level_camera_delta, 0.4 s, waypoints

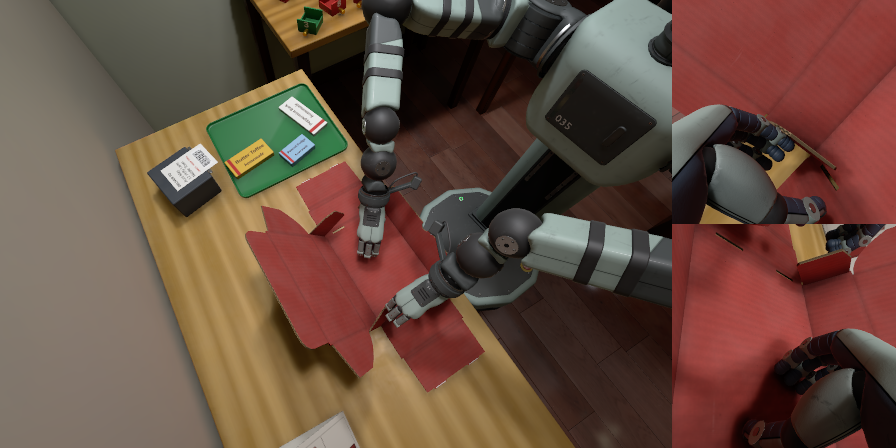R 67 744 274, 1 100 -1, -16 -1 -99, 45, tips 13 11 104, 18 69 105, 4 69 105, -10 69 102. L 119 683 120, -1 100 -1, 85 2 52, 45, tips 13 -10 104, 18 -67 105, 4 -68 105, -11 -69 102. Base. Camera 759, -2 92 39, 100 3 0

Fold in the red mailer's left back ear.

R500512502501500499501t500503500i500499501m500508502r500500500 L446515514500500499501t500501501i500500500m500500500r500500500 B500500500
